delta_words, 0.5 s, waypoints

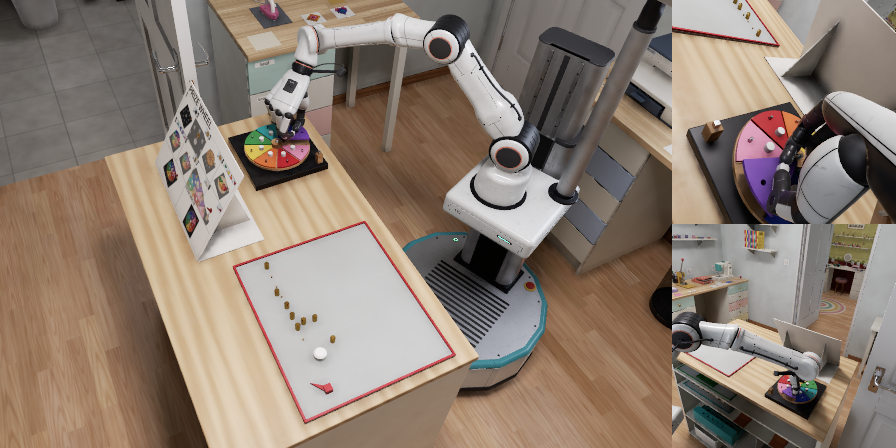R -80 1197 1400, -3 100 -3, -52 -4 -85, 1, tips 24 49 155, 26 79 156, 9 64 89, -15 61 79, -31 59 72. Base. Camera 1267, 4 75 66, 100 -5 0

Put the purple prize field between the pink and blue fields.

R right 1 down 6 near 2 cw 1 close 1t501506498i501495497m500500500r500501500l501499501
